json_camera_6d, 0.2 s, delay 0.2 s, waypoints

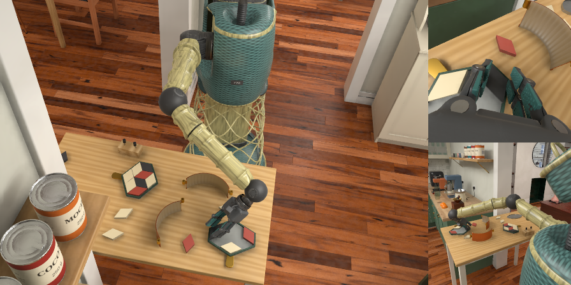R 5 337 1740, -66 68 34, -42 -70 58, 41. Camera 2456, 5 -66 -75
{"arm": {"position": [0.005, 0.337, 1.740], "rotation": [-0.629, -0.242, -0.739, -0.417, -0.697, 0.583], "gripper": 0.041}}

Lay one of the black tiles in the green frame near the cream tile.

{"arm": {"position": [0.004, 0.336, 1.740], "rotation": [-0.623, -0.241, -0.744, -0.421, -0.698, 0.579], "gripper": 0.052}}
